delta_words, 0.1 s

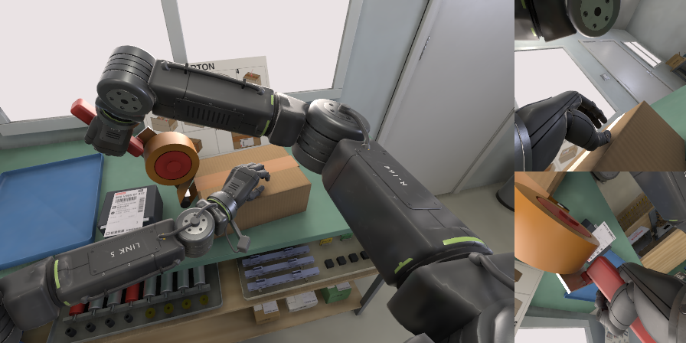R -281 272 423, -50 34 80, -34 77 -54, 0, tips 8 32 87, 16 26 84, 5 25 68, -6 21 66, -15 22 65. L 13 402 413, 45 61 65, -34 79 -51, 12, tips 13 -28 103, 18 -53 105, 4 -53 105, -10 -53 102, -23 -55 92. Base. Head -26 41. Camera 1344, 0 66 75, 100 0 0

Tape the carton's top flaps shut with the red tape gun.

R right 3 up 3 away 2 tipright 1t502508494i500500501m500500497r500500496l502500496 L left 1 down 7 near 1 tipaway 0 open 33t499534501i500500500m500499500l501500500 B500500500
